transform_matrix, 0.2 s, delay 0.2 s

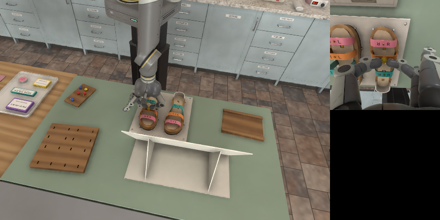R 345 285 85, 0 1 -100, 33 -94 -1, 8, tips 0 -19 157, 30 102 174, 0 13 160, -30 94 176. Base. Camera 919 665 847, -59 -30 -75, -51 86 6
matrix: 0.944 0.329 0.004 0.345 0.329 -0.944 0.010 0.285 0.007 -0.008 -1.000 0.085; gripper: 0.008; thumb: 0.000 -0.019 0.157; index: 0.030 0.102 0.174; middle: 0.000 0.013 0.160; ring: -0.030 0.094 0.176
base: 0.000 0.000 0.000

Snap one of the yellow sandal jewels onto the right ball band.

matrix: 0.944 0.330 0.003 0.345 0.330 -0.944 0.008 0.285 0.006 -0.007 -1.000 0.083; gripper: 0.017; thumb: 0.000 -0.023 0.157; index: 0.030 0.103 0.174; middle: 0.000 0.018 0.159
